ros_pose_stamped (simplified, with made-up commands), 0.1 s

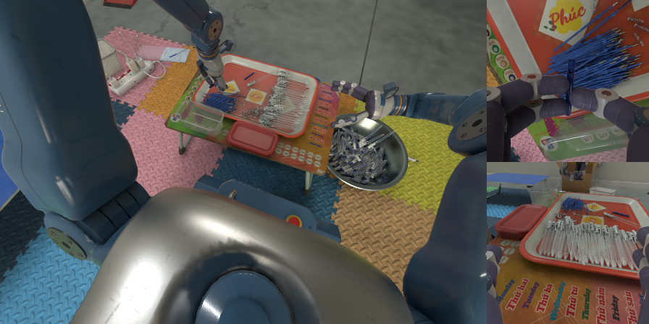R 606 -98 383, -19 96 -19, 98 20 7, 126, tips 0 -75 146, 12 74 147, -12 74 147. L 554 307 371, 19 12 -97, -44 -88 -19, 0, tips 0 10 129, 12 -7 130, -12 -7 130. Camera 122 23 854, 37 15 -92, 37 -93 -1
right_pose: {position: {x: 0.6056, y: -0.0981, z: 0.3834}, orientation: {x: -0.468, y: -0.611, z: -0.424, w: 0.476}}
right_gripper: {position: 0.1261}
right_thumb: {thumb_x: 0.0000, thumb_y: -0.0749, thumb_z: 0.1456}
right_index: {index_x: 0.0115, index_y: 0.0736, index_z: 0.1467}
right_middle: {middle_x: -0.0115, middle_y: 0.0736, middle_z: 0.1467}
left_pose: {position: {x: 0.5540, y: 0.3068, z: 0.3710}, orientation: {x: -0.966, y: 0.232, z: -0.078, w: 0.082}}
left_gripper: {position: 0.0005}
left_thumb: {thumb_x: 0.0000, thumb_y: 0.0103, thumb_z: 0.1289}
left_index: {index_x: 0.0115, index_y: -0.0073, index_z: 0.1301}
left_middle: {middle_x: -0.0115, middle_y: -0.0073, middle_z: 0.1301}

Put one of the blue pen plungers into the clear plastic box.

right_pose: {position: {x: 0.6055, y: -0.0979, z: 0.3835}, orientation: {x: -0.468, y: -0.611, z: -0.425, w: 0.476}}
left_pose: {position: {x: 0.5179, y: 0.3154, z: 0.3709}, orientation: {x: -0.981, y: 0.154, z: -0.061, w: 0.101}}
left_gripper: {position: 0.0003}
left_thumb: {thumb_x: 0.0000, thumb_y: 0.0076, thumb_z: 0.1274}
left_index: {index_x: 0.0115, index_y: -0.0061, index_z: 0.1297}
left_middle: {middle_x: -0.0115, middle_y: -0.0060, middle_z: 0.1297}
